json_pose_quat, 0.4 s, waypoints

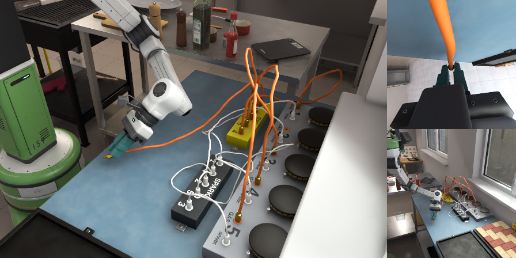R 594 -165 52, -43 -64 -64, 82 -58 3, 13. Base. Camera 1152 -726 721, -37 70 -61, 88 48 1
{"arm": {"position": [0.594, -0.165, 0.052], "rotation": [0.207, 0.807, 0.411, -0.370], "gripper": 0.013}, "base": [0.000, 0.000, 0.000]}

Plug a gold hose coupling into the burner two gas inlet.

{"arm": {"position": [0.626, -0.100, 0.148], "rotation": [0.190, 0.883, 0.336, -0.267], "gripper": 0.000}}
